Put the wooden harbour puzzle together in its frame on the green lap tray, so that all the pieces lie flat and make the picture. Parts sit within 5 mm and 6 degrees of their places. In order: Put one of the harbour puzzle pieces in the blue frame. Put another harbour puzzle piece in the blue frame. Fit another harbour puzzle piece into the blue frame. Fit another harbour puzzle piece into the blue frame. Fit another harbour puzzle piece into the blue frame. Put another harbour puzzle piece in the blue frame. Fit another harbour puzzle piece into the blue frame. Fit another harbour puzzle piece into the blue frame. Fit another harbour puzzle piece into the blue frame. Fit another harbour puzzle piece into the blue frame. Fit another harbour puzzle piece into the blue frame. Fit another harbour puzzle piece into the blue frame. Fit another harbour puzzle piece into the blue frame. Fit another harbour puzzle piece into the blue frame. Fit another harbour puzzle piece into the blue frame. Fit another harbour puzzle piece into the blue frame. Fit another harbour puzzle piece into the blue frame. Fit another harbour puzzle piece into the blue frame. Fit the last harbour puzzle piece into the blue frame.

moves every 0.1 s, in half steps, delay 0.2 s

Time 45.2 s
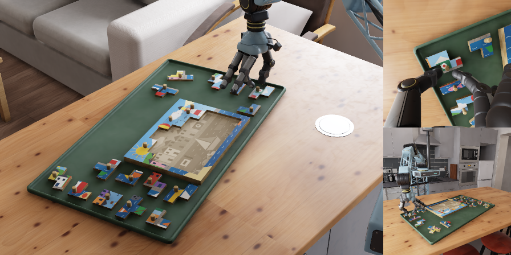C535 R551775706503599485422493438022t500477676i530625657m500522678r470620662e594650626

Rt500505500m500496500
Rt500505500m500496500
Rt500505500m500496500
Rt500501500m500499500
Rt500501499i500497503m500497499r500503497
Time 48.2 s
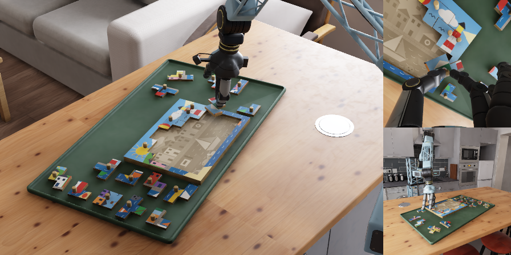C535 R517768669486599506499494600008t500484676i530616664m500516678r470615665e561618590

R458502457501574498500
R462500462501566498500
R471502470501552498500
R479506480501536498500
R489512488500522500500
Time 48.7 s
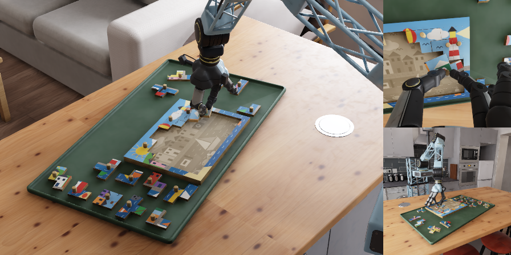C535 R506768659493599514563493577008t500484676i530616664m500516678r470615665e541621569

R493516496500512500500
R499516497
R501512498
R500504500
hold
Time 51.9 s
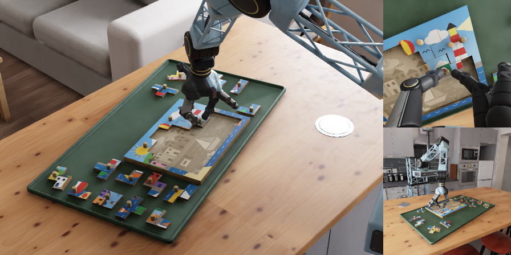C535 R502774656497599516579493561019t500479676i530617663m500521679r470616665e534628564

R515482526500514500500i500503497r500504497
R526488545500524500500i500502498
R540494565500534500500i500501499r500501499
R551498581500542500500
R558500593500548500500r500502498
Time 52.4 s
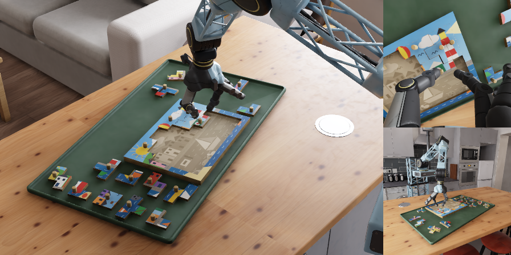C535 R506769660498599516585493553032t500472676i530623658m500526679r470625657e534627564

R561500599500552500500e500558549
R564500601500554500500
R562502600500552500500
R560500597500550500500
R553500585500544500500
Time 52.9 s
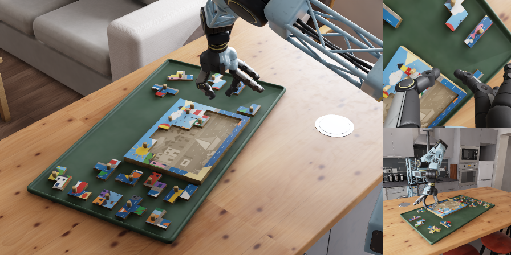C535 R520769684505599515599493511032t500472676i530624657m500526679r470622659e535641577

R540502565500534500500
R529504544502524501500
R518504528502514501500
R509504515502506501500
R503504507500502500500
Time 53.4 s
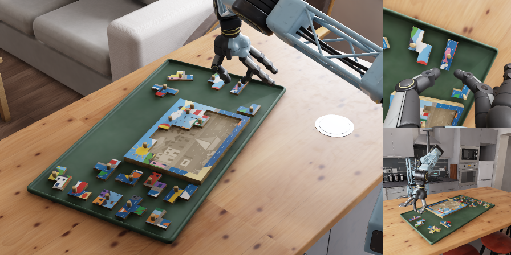C535 R533769704510599511597493475032t500472676i530624657m500526679r470622659e540654591

hold
hold
hold
hold
R500500500
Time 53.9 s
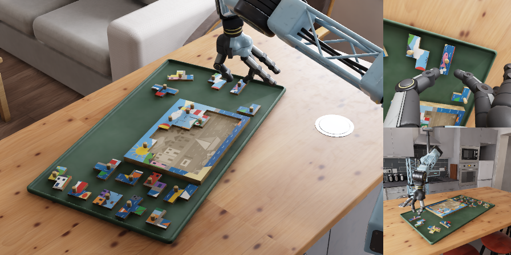C535 R534770706510599511596493472032t500472676i530624657m500526679r470622659e542655593

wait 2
R504508509t500503499m500497499r500502498
R506516520t500506499m500494499
R507524526t500506500
R504526524t500505500m500495500
R504522517t500505500m500496500
R504518509t500505500m500496500
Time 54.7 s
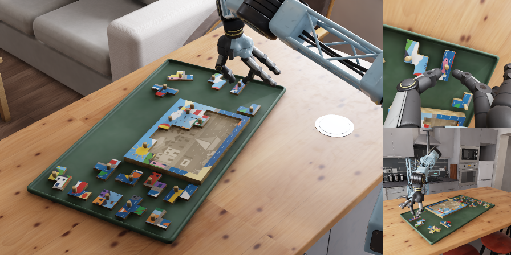C535 R535774710511599511596493472022t500476676i530624657m500521678r470621660e543659596

R501508503502500501500t500505500m500495500
R500502500t500505500m500496500
Rt500505500m500496500
Rt500505500m500495500
Rt500501499i500499501m500497499
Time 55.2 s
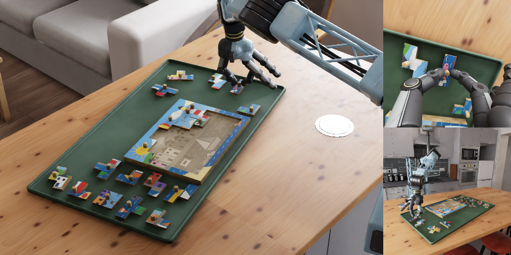C535 R536777712510599511596493472010t500483676i530624657m500516678r470621660e544663599

Ri500497503r500501499
Ri500496504r500499500
Ri500495505r500499501
R500498500i500494505
R500486500t500502499i500496503
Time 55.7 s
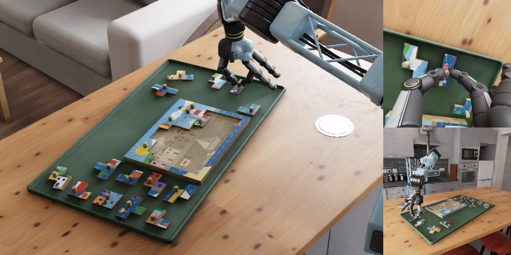C535 R536777712510599511596493472009t500483676i530622659m500515678r470619662e544663599

R498472499i500499500r500501499
R498460492500496500500t500502500i500499501
R496460483501486498500
R491470466501470498500i500498502r500499500e484452466
R485480448500454500500i500499500r500498501e483440456
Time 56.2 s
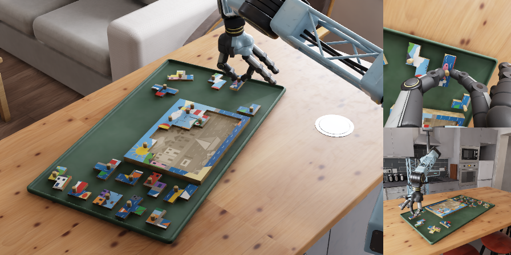C535 R535771711510599512596493474009t500483676i530618663m500515678r470619662e544659598

R480490431500438500500i500501499r500497502
R478496418500426500500i500501499
R476498410498420499500i500499500
R476498407498418499500
R474498406500416500500
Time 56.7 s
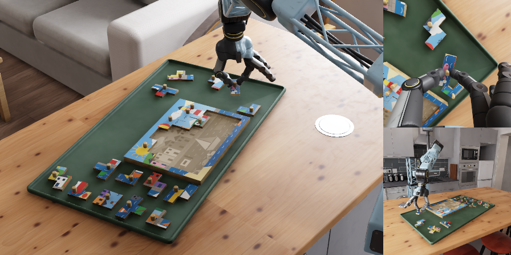C535 R531768695503599516596493526009t500483676i530617663m500515678r470616664e542641587

R472498405500414500500
R475498404498412499500
R475500404498412499500
R472500405497412501500
R474498406497412501500
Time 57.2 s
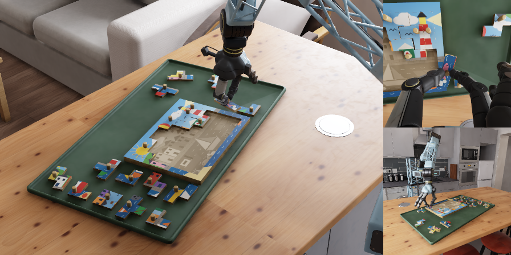C535 R523767670492599514549492587009t500483676i530615664m500515678r470616664e551620581

R474498406497412501500
R472500405497412501500
R472500405497414501500
R474500406498414499500
R474500406498412499500
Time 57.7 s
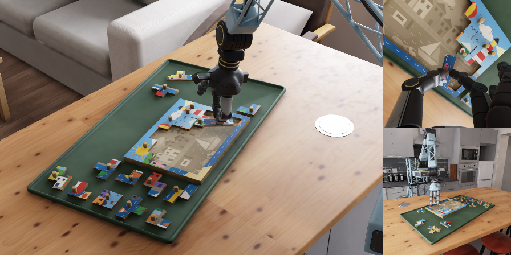C535 R516768644485599503471492595009t500483676i530615664m500515678r470616664e563608582

R471500406497414501500
R475500416497422501500
R478500430497434501500
R484502447498452499500
R490506463498468499500
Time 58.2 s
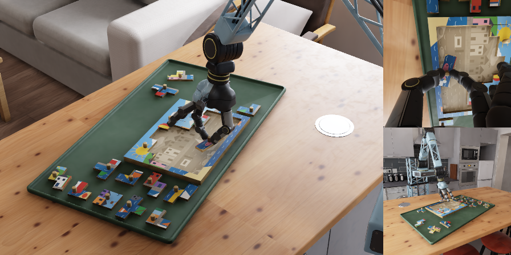C535 R509767620487599492413493549009t500483676i530615664m500515678r470616664e567605582

R495512478500480500500
R497516489499490502500
R499514497
R500510500
hold
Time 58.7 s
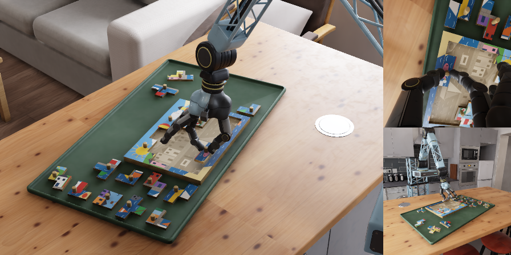C535 R507770613489599489404493528009t500483676i530615664m500515678r470616664e566606583

R500502500
hold
hold
hold
R498504499500498500500
R497508501
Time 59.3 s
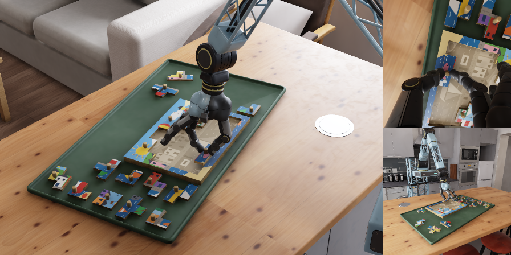C535 R507771613489599489404493528009t500483676i530615664m500515678r470616664e566607584

R497510501500498500500
R498510499
R501510498
R504508498
R504506498
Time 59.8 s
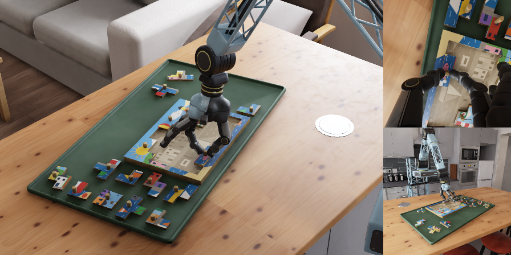C535 R506773613489599488404493527009t500483676i530615664m500515678r470616664e565608584

R503506499
R500506500
hold
hold
hold
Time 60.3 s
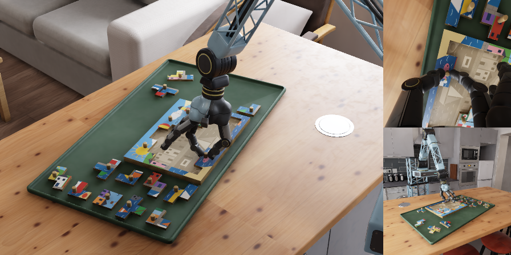C535 R507775613489599489404493527009t500483676i530615664m500516678r470616664e565609585

hold
R500502500t500501500m500499500
R500500500t500499500m500499500
Rm500501500
Rt500499500
Rt500498500m500502500
hold
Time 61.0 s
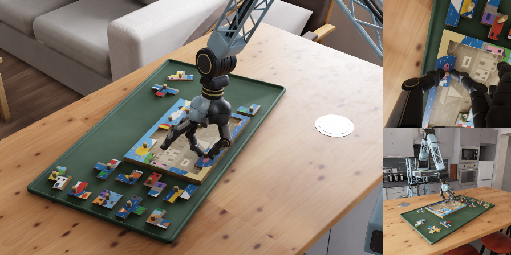C535 R507775613489599488404493527010t500483676i530615664m500516678r470616664e565609585

Rt500493500i500501500m500505500r500501500
R501494498t500488500i500505497m500508500r500504497
R501482498t500486500i500507495m500508500r500506495
R497476498t500491500i500506495r500505495e499484483
R489478495500498500500t500497500i500505496r500505496e496486481
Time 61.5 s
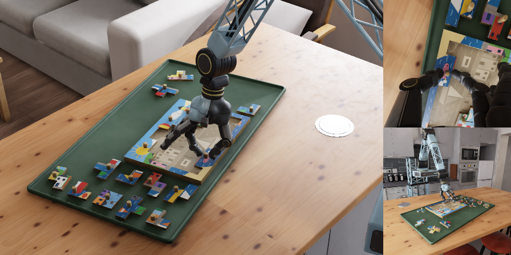C535 R507774613489599488404493527020t500478676i530617663m500521678r470618663e565609585

R472484487500494500500t500501500
R454488476500490500500r500505496
R431492464500488500500r500504496
R411498454501484498500r500503497
R400502449501482498500
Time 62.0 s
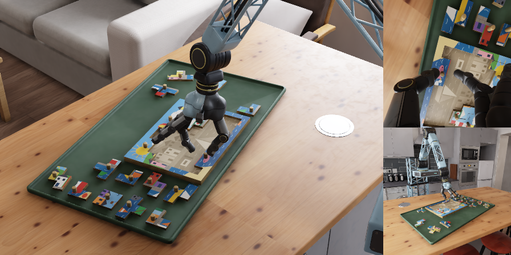C535 R501769610490599488403493523033t500471676i530625657m500526678r470622660e563607581

R395500446500480500500
R393500445499480502500
R391500444499480502500i500500499
R390502443500480500500
R390500443502480501500i500501499
